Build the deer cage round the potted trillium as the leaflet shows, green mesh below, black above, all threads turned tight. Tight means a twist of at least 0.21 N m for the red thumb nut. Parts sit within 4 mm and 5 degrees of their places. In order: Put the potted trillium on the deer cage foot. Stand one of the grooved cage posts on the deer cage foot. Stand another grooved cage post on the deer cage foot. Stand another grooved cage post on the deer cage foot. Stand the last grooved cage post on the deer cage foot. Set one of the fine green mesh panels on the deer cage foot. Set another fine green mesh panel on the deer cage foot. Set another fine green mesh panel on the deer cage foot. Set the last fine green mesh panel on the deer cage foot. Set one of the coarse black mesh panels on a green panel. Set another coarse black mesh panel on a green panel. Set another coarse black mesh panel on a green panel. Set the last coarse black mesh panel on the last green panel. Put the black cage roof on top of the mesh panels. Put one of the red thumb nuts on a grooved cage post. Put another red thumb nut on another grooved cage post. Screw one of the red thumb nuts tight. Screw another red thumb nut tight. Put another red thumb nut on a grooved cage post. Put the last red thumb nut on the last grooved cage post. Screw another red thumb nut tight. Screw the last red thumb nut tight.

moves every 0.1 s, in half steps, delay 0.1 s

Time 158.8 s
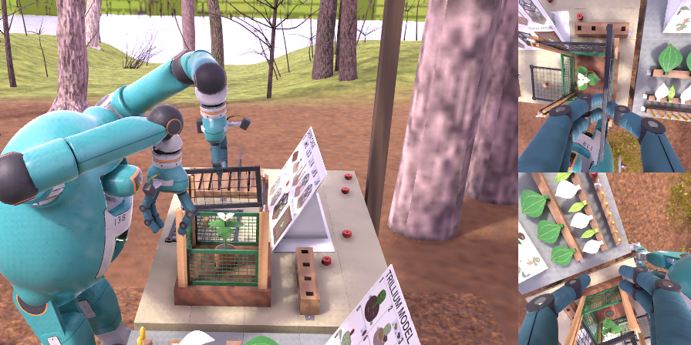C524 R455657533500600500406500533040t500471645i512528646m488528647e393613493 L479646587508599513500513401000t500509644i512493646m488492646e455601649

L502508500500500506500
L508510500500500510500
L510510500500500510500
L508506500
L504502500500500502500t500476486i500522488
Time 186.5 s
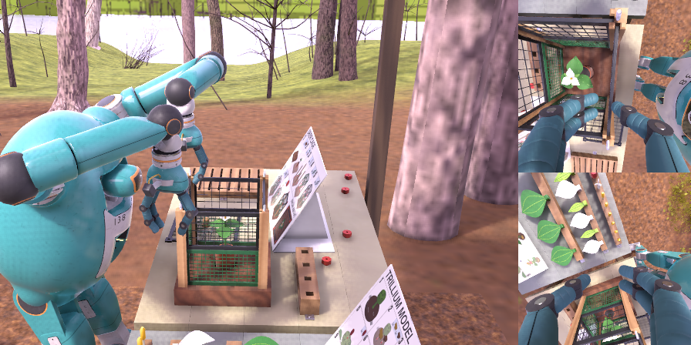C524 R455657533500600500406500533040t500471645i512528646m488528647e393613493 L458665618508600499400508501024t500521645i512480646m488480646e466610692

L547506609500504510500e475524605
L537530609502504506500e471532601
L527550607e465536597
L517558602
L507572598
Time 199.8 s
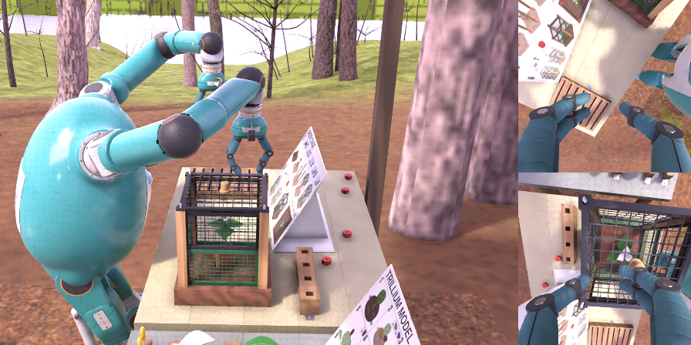C524 R497657618500600500401500484040t500471645i512528646m488528647e462613552 L463656718500600500412500453040t500529645i512472647m488472647e418612774

B503511523
B501505511
B503502508
B507505517
B512510531
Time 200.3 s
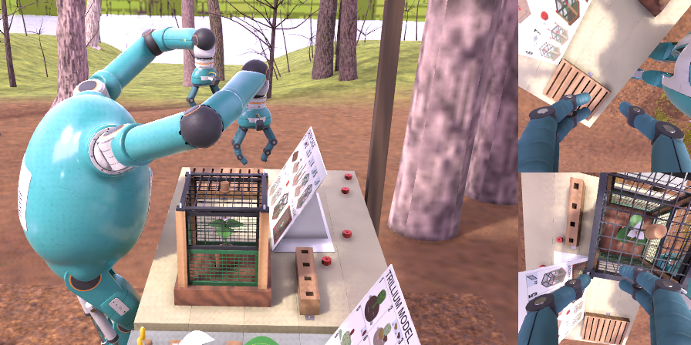C524 R499657633500600500403500475040t500471645i512528646m488528647e471613565 L458655730500600500416500445040t500529645i512472647m488472647e408612783

B517515544
B521519555
B523522564
B525524569
B526525572
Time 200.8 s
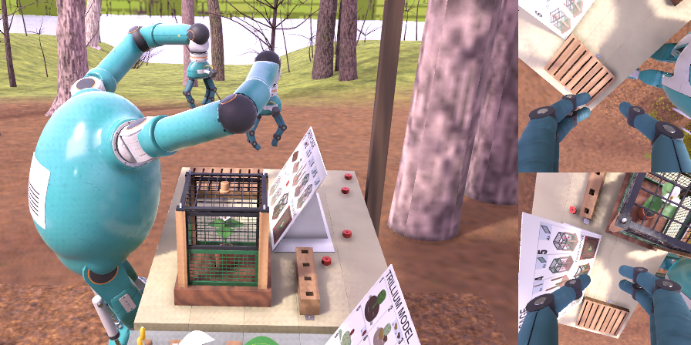C524 R508658666500600500409500459040t500471645i512528646m488528647e491613594 L450656754500600501427500431040t500529645i512472647m488472647e392612797

B526525572
B525524570
B523522565
B521520558
B518516548
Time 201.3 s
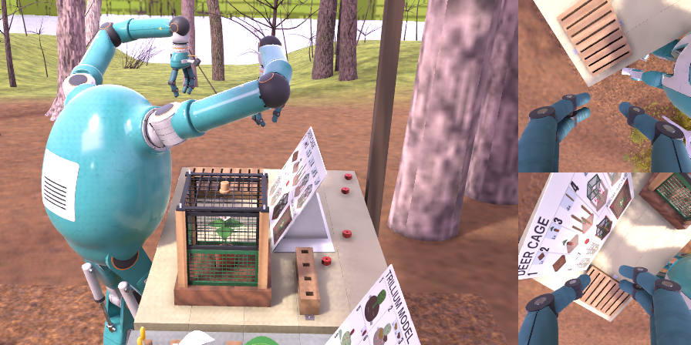C524 R509658718500600500423500436040t500471645i512528646m488528647e512613644 L429656787500600500449500414040t500529645i512472647m488472647e362612813

B513512536
B508508523
B504503510
hold
hold
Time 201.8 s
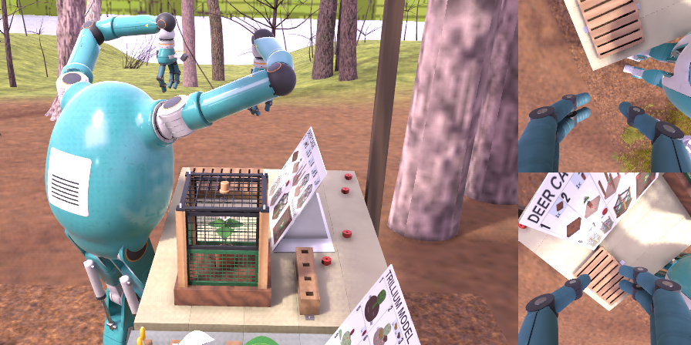C524 R504657741500600500432500427040t500471645i512528646m488528647e517613668 L417656800500600500459500409040t500529645i512472647m488472647e347612818

hold
hold
hold
hold
hold
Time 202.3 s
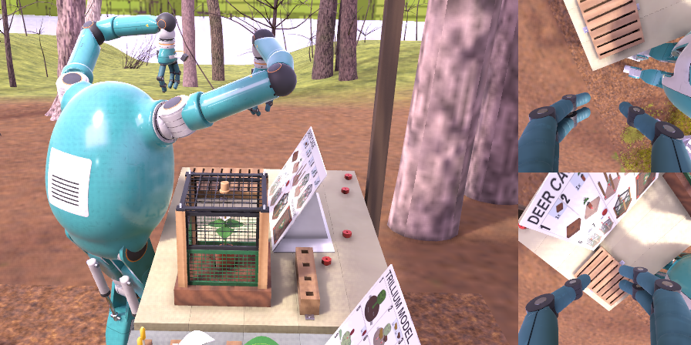C524 R505657740500600500432500427040t500471645i512528646m488528647e517613668 L418656800500600500459500409040t500529645i512472647m488472647e347612817

R524506486
R551510472
R578512454
R600512444
R609514440
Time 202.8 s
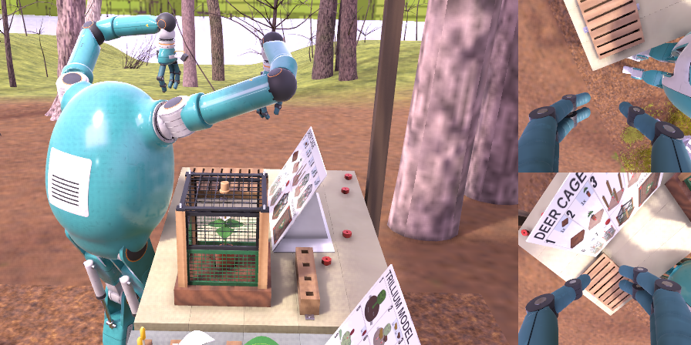C524 R515659735499600500432500427040t500471645i512528646m488528647e517616661 L418656800500600500459500409040t500529645i512472647m488472647e347612817

R609514440
R609516440
R608522438
R606530435
R601536433
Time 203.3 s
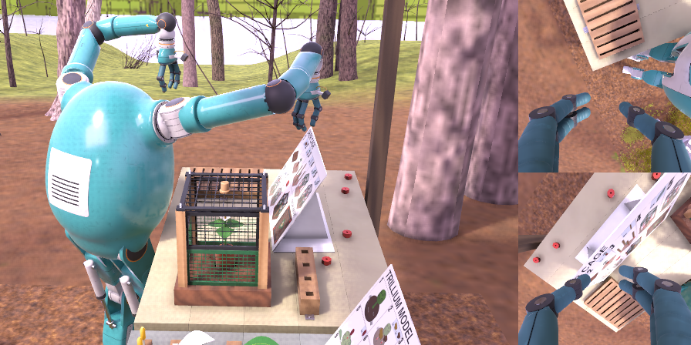C524 R545664718499600501432500427040t500471645i512528646m488528647e516621651 L418656800500600500459500409040t500529645i512472647m488472647e347612817

R590550433499500498500
R579564432
R563582431
R543594431499498498500
R527602434499486498500
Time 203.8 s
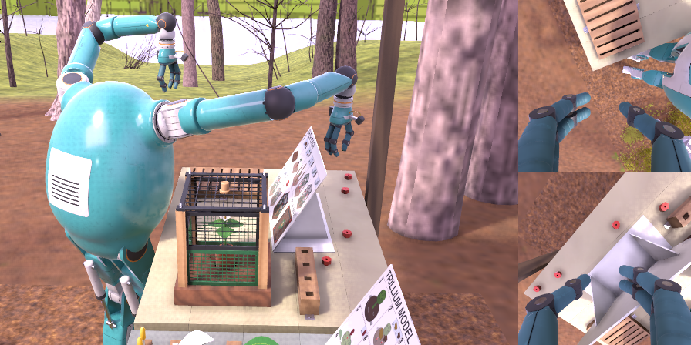C524 R569680699499600500432500427040t500471645i512528646m488528647e515625647 L418656800500600500459500409040t500529645i512472647m488472647e347612817

R516606440500472500500
R513608443500458500500
R514610445502446499500
R513610452502446499500
R513604461500452500500e515516526
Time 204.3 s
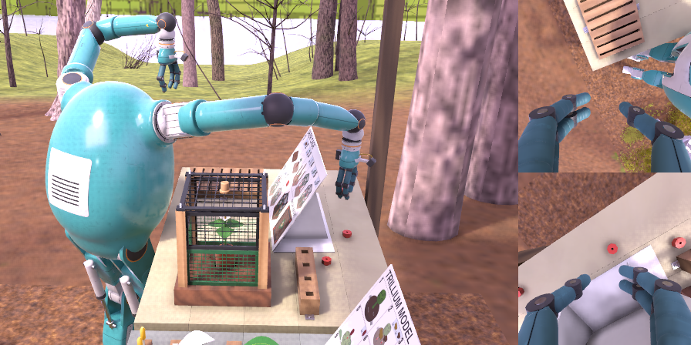C524 R574709682499600500457500410040t500471645i512528646m488528647e515628644 L418656800500600500459500409040t500529645i512472647m488472647e347612817

R509576478500468500500
R506546493501482497500
R498530496
R500514500
R500506500
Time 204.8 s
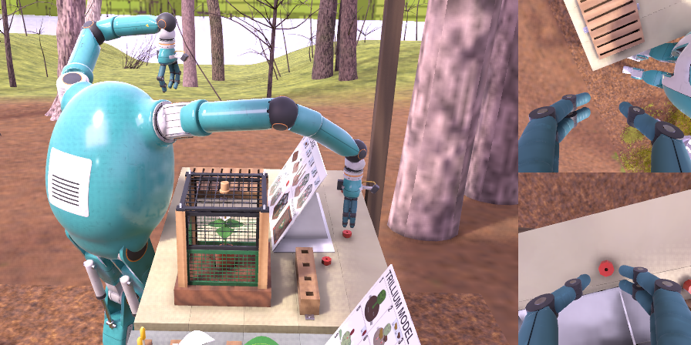C524 R576728677500600500482500402040t500471645i512528646m488528647e518632649 L418656800500600500459500409040t500529645i512472647m488472647e347612817

R500504500
hold
hold
hold
R497520499500484500500
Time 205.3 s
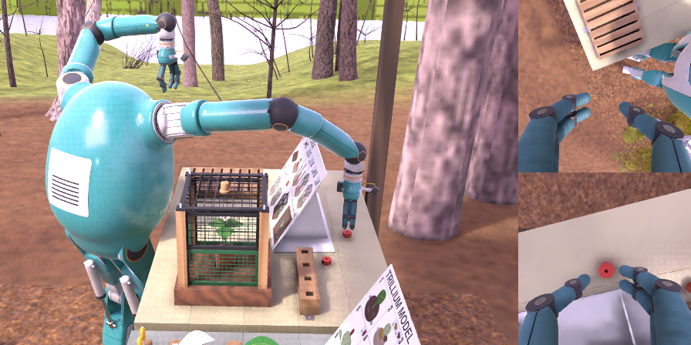C524 R576729677500600500482500402040t500471645i512528646m488528647e518632650 L418656800500600500459500409040t500529645i512472647m488472647e347612817

R496540500500468500500
R498546501500474500500
R500540500500488500500
R497526499500494500500
R500508500500498500500
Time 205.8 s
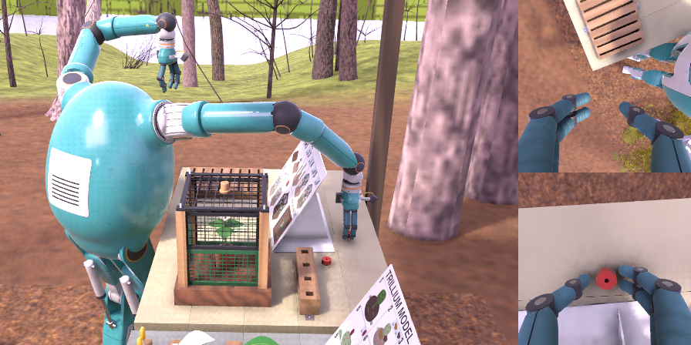C524 R576739677500600500499500400040t500471645i512528646m488528647e520636653 L418656800500600500459500409040t500529645i512472647m488472647e347612817

R500500500
Rt500504500i500496500m500495500
hold
Rt500505500i500495500m500495500
Rt500504500i500496500m500495500
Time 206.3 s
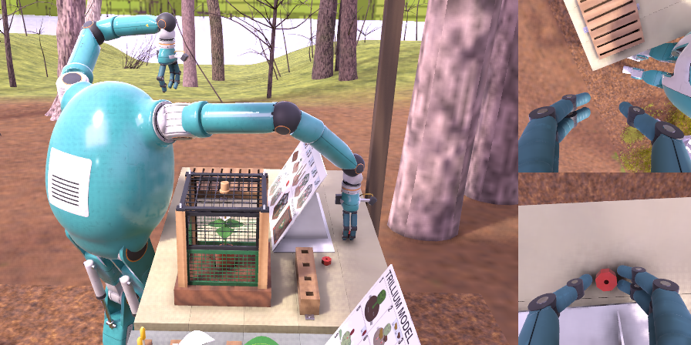C524 R576739677500600500500500400033t500474645i512525646m488524647e521636653 L418656800500600500459500409040t500529645i512472647m488472647e347612817

Rt500504500i500496500m500495500
Rt500504500i500496500m500495500
Rt500504500i500496500m500495500
Rt500504500i500496500m500494500
Rt500499500i500495500m500499500
Rt500504498i500497499m500496498
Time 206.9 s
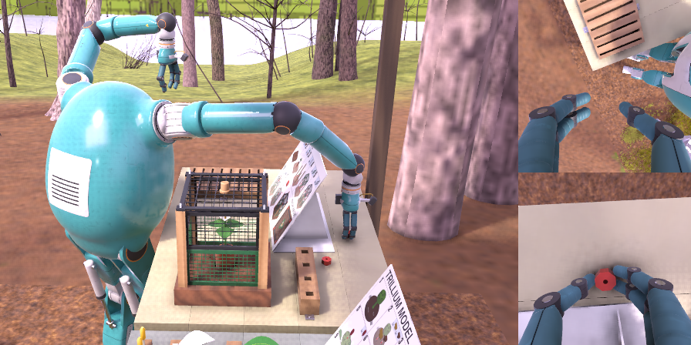C524 R576739677500600500500500400022t500479646i512520647m488518647e521636653 L418656800500600500459500409040t500529645i512472647m488472647e347612817

Rt500513495i500492497m500490496
Rt500520492i500488495m500486494
Rt500515494i500491496m500489496
Rt500514495i500490497
hold
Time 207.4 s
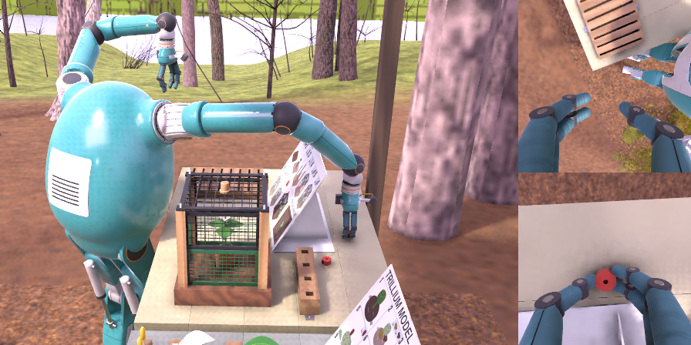C524 R576739677500600500500500400019t500481645i512518646m488517646e521636653 L418656800500600500459500409040t500529645i512472647m488472647e347612817

Ri500490497
hold
R500496500
R500474500
R500448504
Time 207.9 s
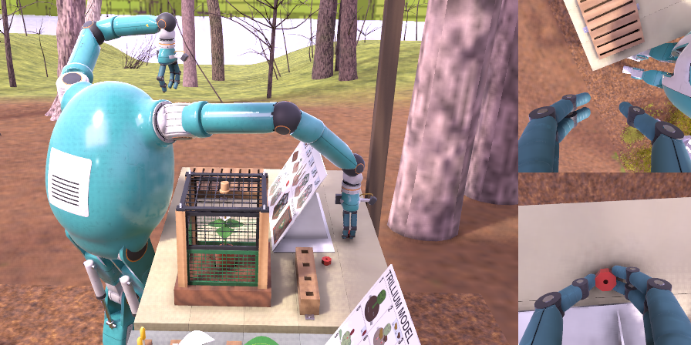C524 R576739677500600500500500400019t500481645i512518646m488517646e520636653 L418656800500600500459500409040t500529645i512472647m488472647e347612817

R494422520
R487406537
R482404555t500515494i500489496m500488496
R480408569t500517493i500487495m500486495
R478410576t500519492i500486494m500485494
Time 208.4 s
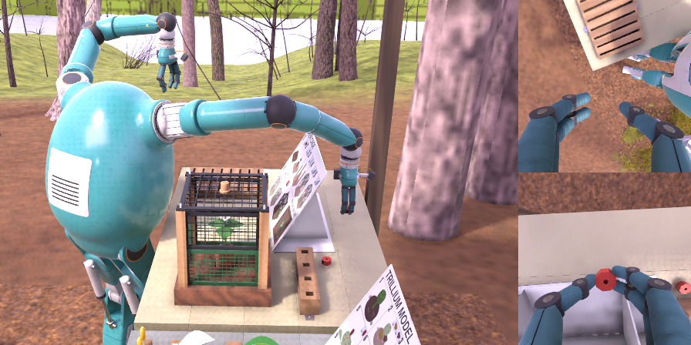C524 R573718684500600500500500400019t500481645i512518646m488517646e516629646 L418656800500600500459500409040t500529645i512472647m488472647e347612817

R477412579t500520492i500485495m500484494
R476414584
R476418586
R476420586
R475418587e510480555
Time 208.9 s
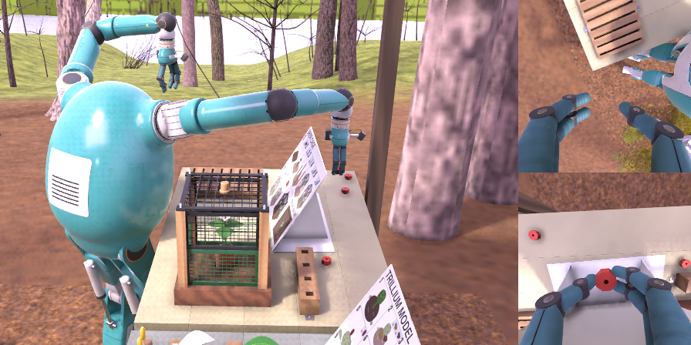C524 R567693706500600500500500400018t500482645i512518646m488517646e517626651 L418656800500600500459500409040t500529645i512472647m488472647e347612817

R472420586
R467422586
R461426587
R455428587
R453432584
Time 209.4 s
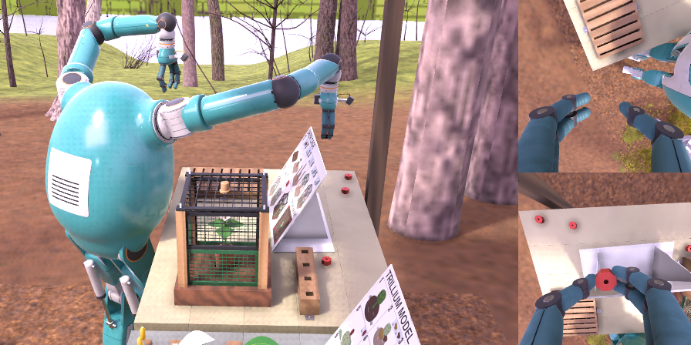C524 R558671730500600500500500400018t500482645i512518646m488517646e520620667 L418656800500600500459500409040t500529645i512472647m488472647e347612817

R453436579
R464450564e489472552
R476466542e490480536
R488482521
R496496506500502500500
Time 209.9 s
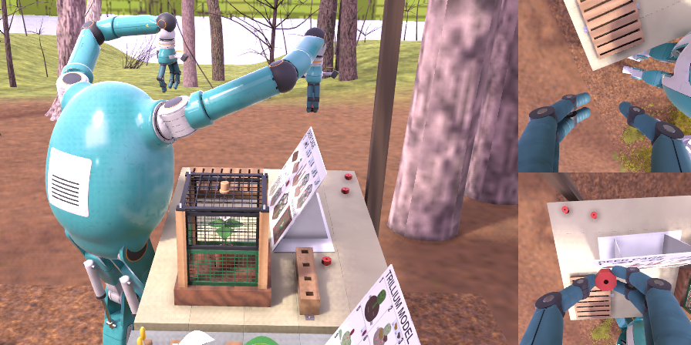C524 R547656749500600500500500400018t500482645i512518646m488517646e518614682 L418656800500600500459500409040t500529645i512472647m488472647e347612817

hold
hold
hold
B500500497
B500500492
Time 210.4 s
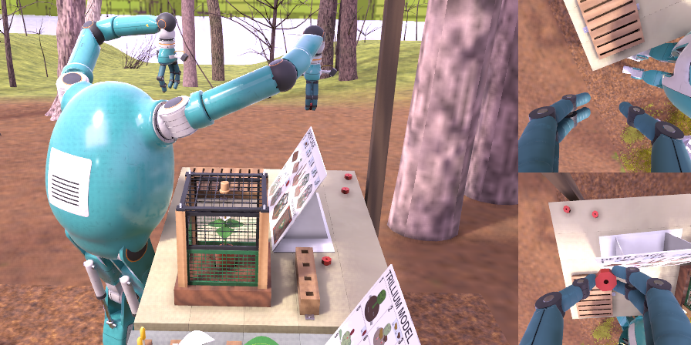C524 R547655750500600500499500400018t500482645i512518646m488517646e518614683 L418656800500600500459500409040t500529645i512472647m488472647e347612817

B500500486
B500500480
B500500475
B500500470
B500500464
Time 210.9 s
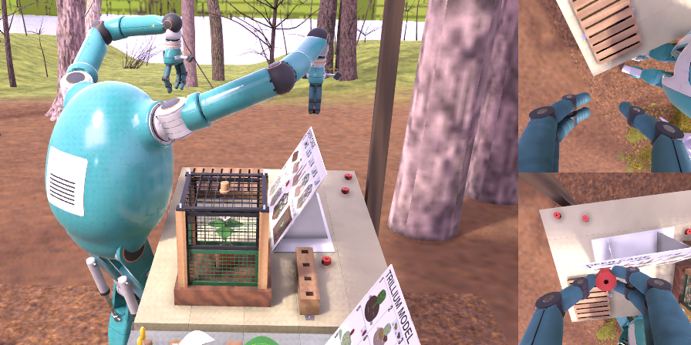C524 R550656738500600500492500400018t500482645i512518646m488517646e517614675 L424656797500600500453500412040t500529645i512472647m488472647e354612820

Ri500484494 B500500459
B500500454
B500500450
B500500445
B500500441
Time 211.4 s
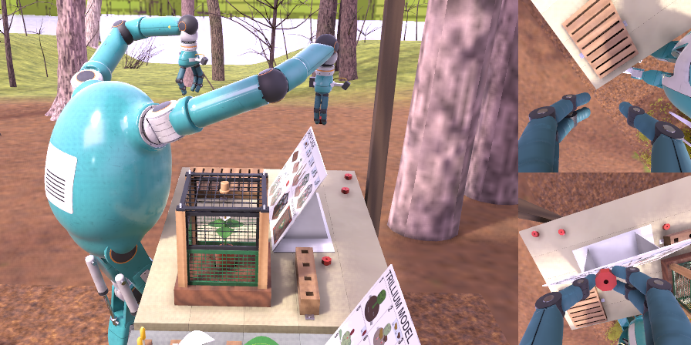C524 R553656710500600500475500403018t500482645i512518646m488517646e510614655 L440656790500600500438500421040t500529645i512472647m488472647e374612824

B500500436
B500500433
B500500430
B500500428
B500500424
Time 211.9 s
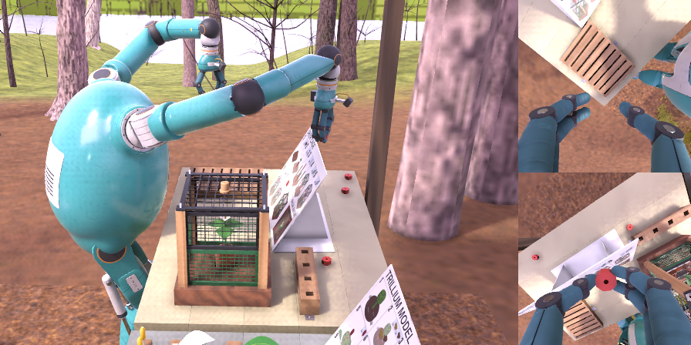C524 R550656668500600500451500413018t500482645i512518646m488517646e494614626 L461656774500600500420500440040t500529645i512472647m488472647e404612824

B500500422
B500500421
B500500419
B500500417
B500500417
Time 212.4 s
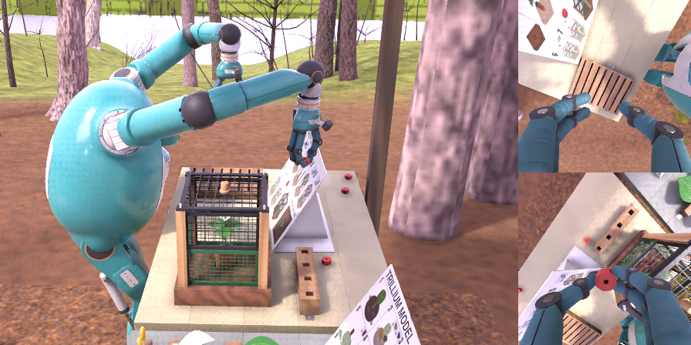C524 R531656621500600500427500432018t500482645i512518646m488517646e466614598 L479656749500600500406500467040t500529645i512472647m488472647e440612814

B500500417
B500500415
B500500416
B500500418
B500500419
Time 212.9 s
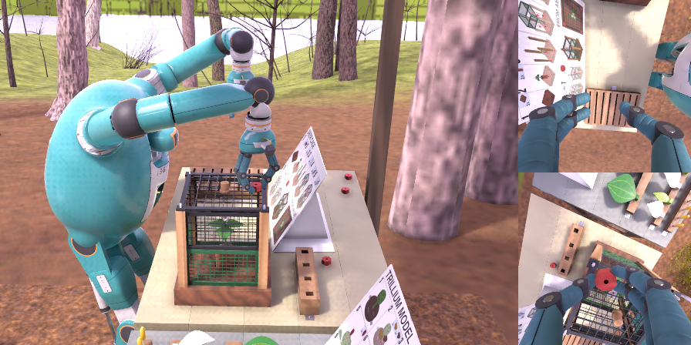C524 R497656580500600500409500459018t500482645i512518646m488517646e429614580 L489656719500600501400500499040t500529645i512472647m488472647e473612792

B500500419
B500500421
B500500425
B500500426
B500500430
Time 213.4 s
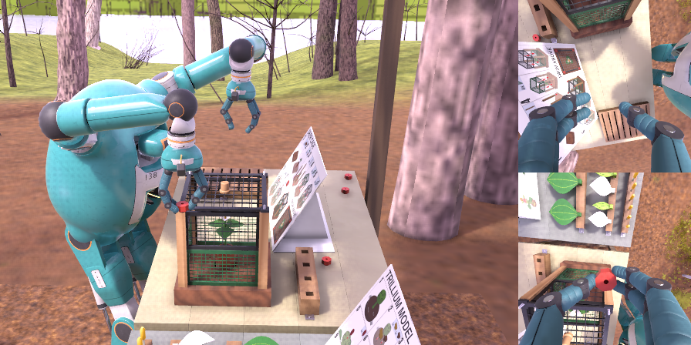C524 R456656554500600500401500488018t500482645i512518646m488517646e389614574 L489656688500600500404500529040t500529645i512472647m488472647e496612763

B500500433
B500500437
B500500440
B500500445
B500500449
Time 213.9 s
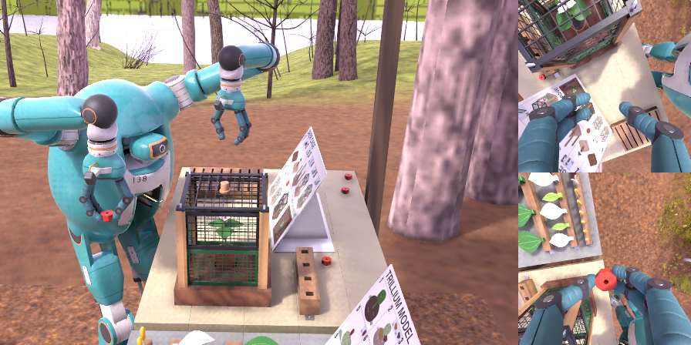C524 R417656542500600500401500513018t500482645i512518646m488517646e356614578 L482656665500600500414500552040t500529645i512472647m488472647e507612735

B500500454
B500500459
B500500464
B500500469
B500500474
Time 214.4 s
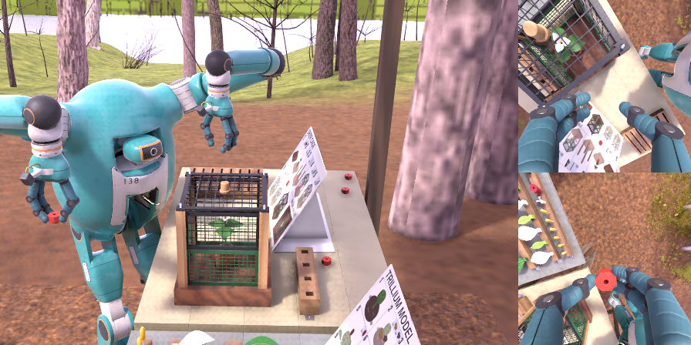C524 R392656540500600500404500528018t500482645i512518646m488517646e335614586 L475656651500600500423500564040t500529645i512472647m488472647e511612714

B500500480
B500500486
B500500492
hold
hold
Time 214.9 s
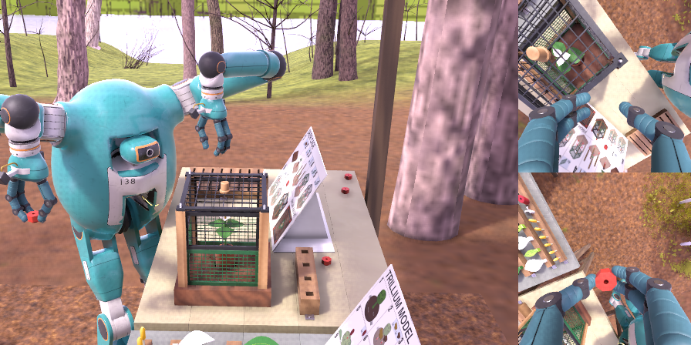C524 R381656541500600500406500534018t500482645i512518646m488517646e327614590 L471656646501600500428500569040t500529645i512472647m488472647e511612706

L503500503
L518502516
L538504530500496500500
L566504550500482500500
L587502565500464500500
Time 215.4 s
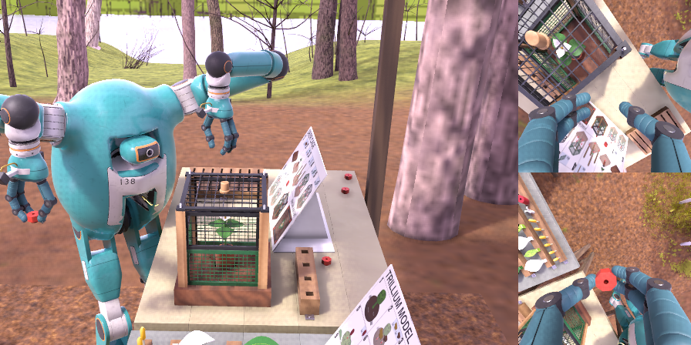C524 R381656540500600500406500534018t500482645i512518646m488517646e327614590 L475656649501600500427500568040t500529645i512472647m488472647e514613710

L596502574500448500500e517508608
L599502577500440500500e507506609
L602502577500432500500e500510605
L603504575501426499500
L600506575501420499500
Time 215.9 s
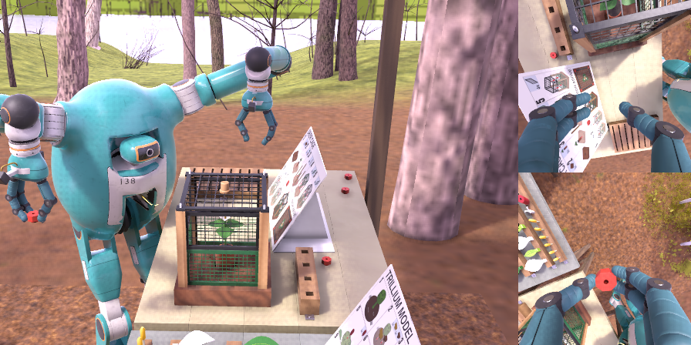C524 R381655541500600500406500534018t500482645i512518646m488517646e327614590 L504657671500600499402500518040t500529645i512472647m488472647e517616739

L599508577501418499500
L599510577500418500500
L597516578500416500500
L596520580501416499500
L594524581501416499500
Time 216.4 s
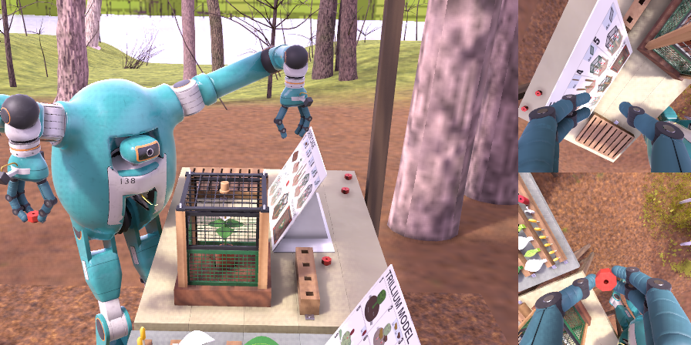C524 R381656541500600500406500534018t500482645i512518646m488517646e327614590 L531660693500600500419499442040t500529645i512472647m488472647e513621761

Rt500519492i500484493 L592530581501418499500
L587538582501422499500
L585544582501426499500
Rt500516493i500486494m500486495 L582550582501430499500
Rt500513496i500489496m500489497 L576558582500436500500
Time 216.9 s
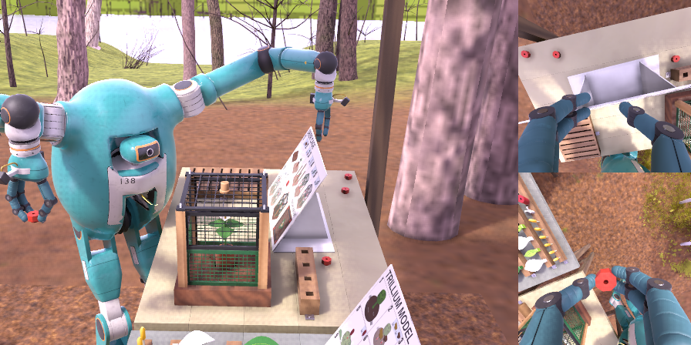C524 R381656541500600500406500534018t500482645i512518646m488517646e327614590 L556670716499600500481500402040t500529645i512472647m488472647e509623771

Rt500513495 L570566582499446499500
L566572581500464497500
L561578578501484499500
L555586572501494499500
L548592568
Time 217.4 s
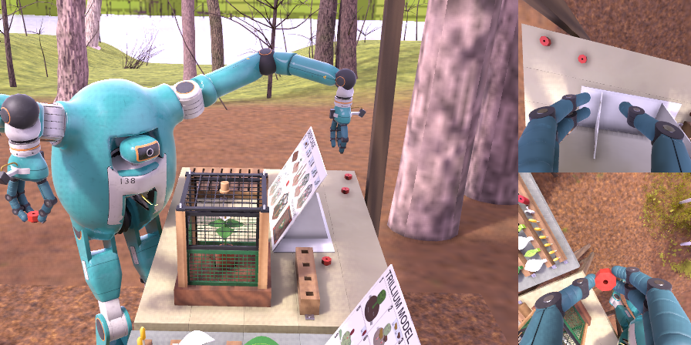C524 R381655541500600500406500534019t500481645i512518646m488517647e327614590 L574690738499600500517500401040t500529645i512472647m488472647e509625773

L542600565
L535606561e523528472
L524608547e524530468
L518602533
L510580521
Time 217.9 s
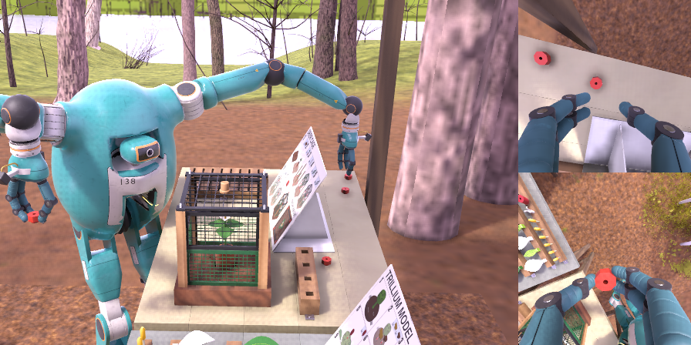C524 R381656541500600500406500534019t500481645i512518646m488517647e327614590 L584719754499600500517500401040t500529645i512472647m488472647e515633766

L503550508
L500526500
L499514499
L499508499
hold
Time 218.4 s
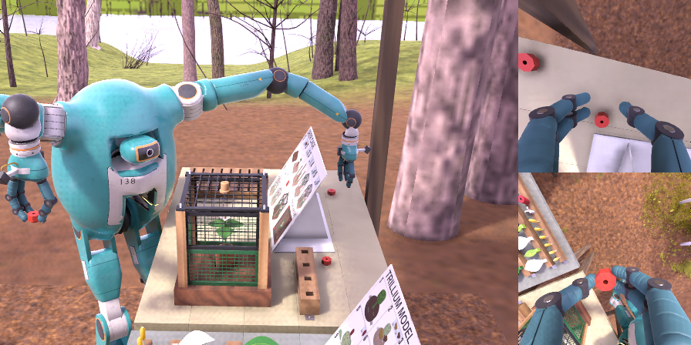C524 R381655541500600500406500534019t500481645i512518646m488517647e327614590 L584729755500600500517500401040t500529645i512472647m488472647e518639762

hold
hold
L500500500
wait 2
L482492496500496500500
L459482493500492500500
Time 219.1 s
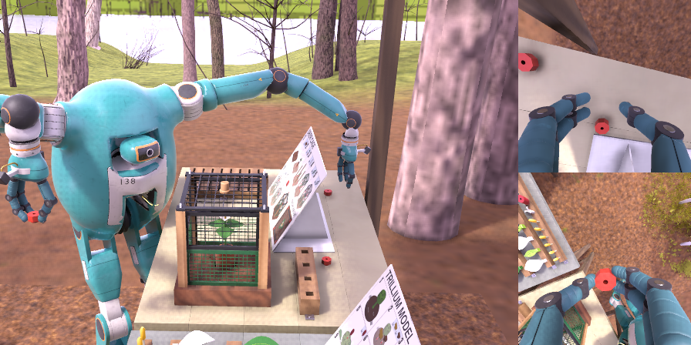C524 R381656541500600500406500534019t500481645i512518646m488517647e327614590 L584729755500600500517500402040t500529645i512472647m488472647e518639762

L441478491500488500500
L434484490500484500500
L445494490500488500500
L463502494499492501500
L482512499
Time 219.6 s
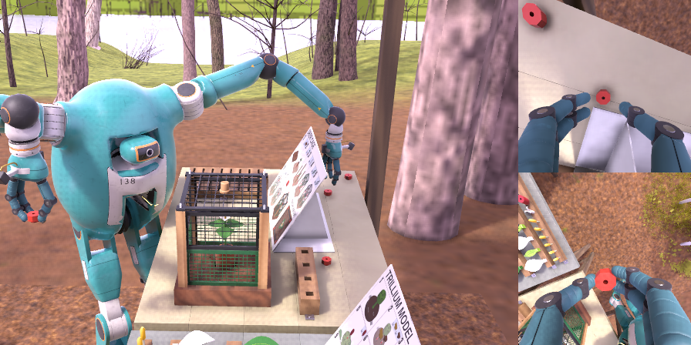C524 R381655541500600500406500534019t500481645i512518646m488517647e327614590 L569726753501600500528500404040t500529645i512472647m488472647e510629774

L494518500
L500516500
L500510500
hold
L500502500
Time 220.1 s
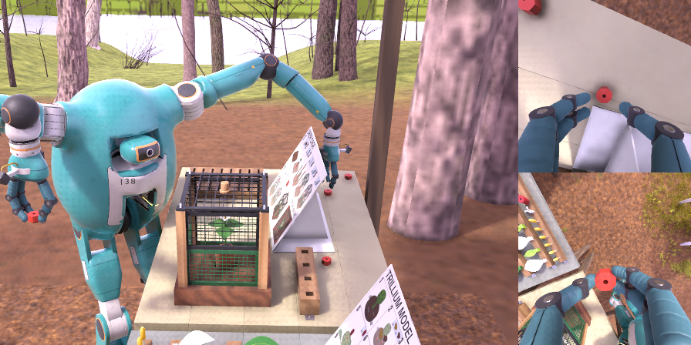C524 R381656541500600500406500534019t500481645i512518646m488517647e327614590 L568729753500600500529500404040t500529645i512472647m488472647e510630774

hold
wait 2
L501522499500496500500
L501542499500494500500
L501548499
L501542501
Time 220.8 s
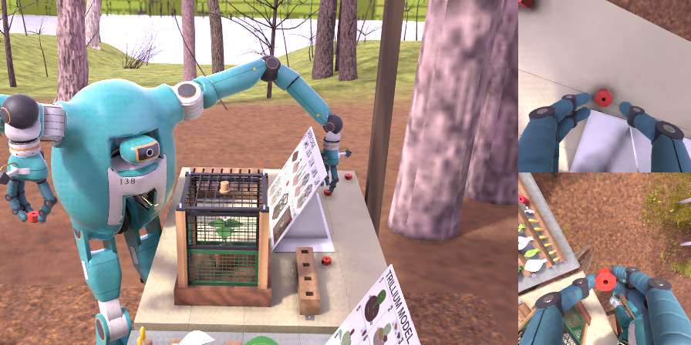C524 R381656541500600500406500534019t500481645i512518646m488517647e327614590 L568734752500600500531500405040t500529645i512472647m488472647e512632772

L499526501
hold
hold
L500502500500500500500t500496500i500504500m500504500
Li500505500
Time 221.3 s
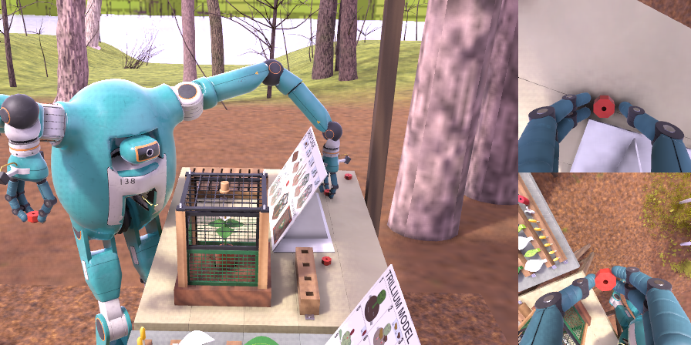C524 R381656541500600500406500534019t500481645i512518646m488517647e327614590 L568739753500600500532500405040t500529645i512473646m488472646e513634769

Lt500495500m500504500
L500502497t500496500i500505500m500505500
Lt500496500i500504500
Lt500496500i500504500m500504500
Lt500496500i500504500m500504500
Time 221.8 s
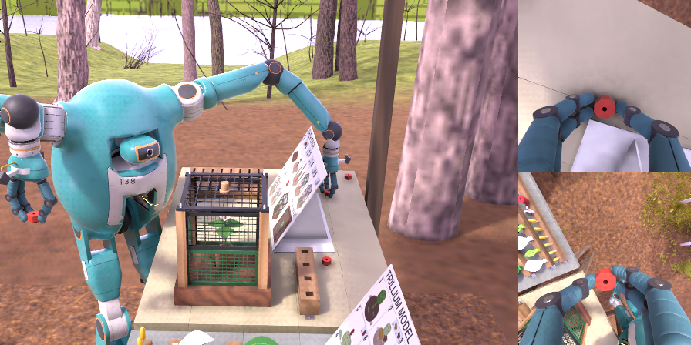C524 R381656541500600500406500534019t500481645i512518646m488517647e327614590 L568739753500600500532500405029t500523645i512478646m488478646e513634770

Lt500496500i500504500m500504500
Lt500496500i500504500m500504500
Lt500501500i500499500m500504500
Lt500497499i500502499m500502499
Ri500490497m500489496 Lt500488495i500509497m500508497
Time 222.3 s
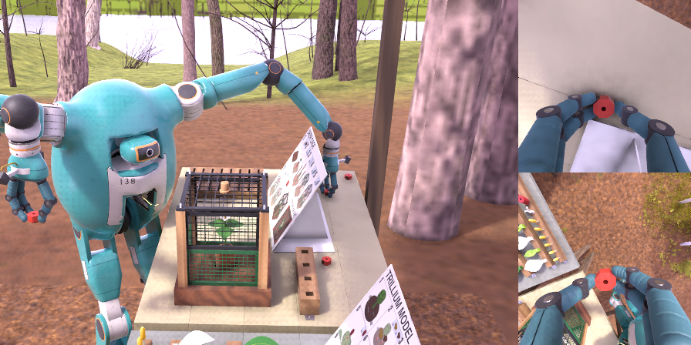C524 R381656541500600500406500534019t500481645i512518646m488517647e327614590 L568739753500600500532500405023t500521646i512480647m488482647e513634770

Lt500480492i500515495m500513495
Lt500479491i500516495m500515495
Lm500515495
hold
Li500516494m500515494
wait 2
L501478499
